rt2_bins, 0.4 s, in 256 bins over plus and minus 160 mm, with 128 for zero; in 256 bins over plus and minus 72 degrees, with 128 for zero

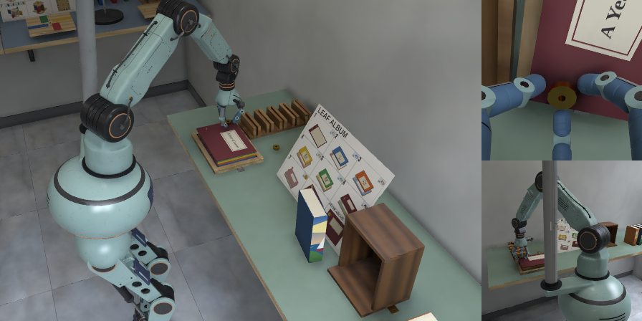R 411 321 62, 0 0 -100, -100 9 0, 35, tips 0 -25 146, 22 13 146, -22 13 146. Base. Camera 73 -1390 1198, 18 77 -61, 97 -22 0

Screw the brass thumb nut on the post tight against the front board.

0 128 128 126 128 128 185 193 128 128 128 128 128 128 128 128 128 128 128 128
